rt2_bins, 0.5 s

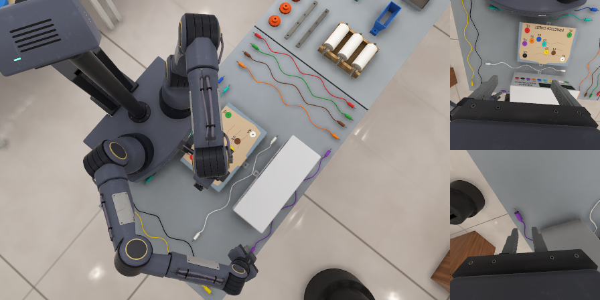R 648 -154 944, 9 32 -94, -96 30 1, 28. L 378 -5 1240, 0 0 -100, 0 100 0, 110. Base. Camera 453 -42 2131, -10 11 -99, 78 63 -1

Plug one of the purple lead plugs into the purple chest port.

0 138 130 111 130 127 133 191 128 128 128 128 128 128 0 128 128 128
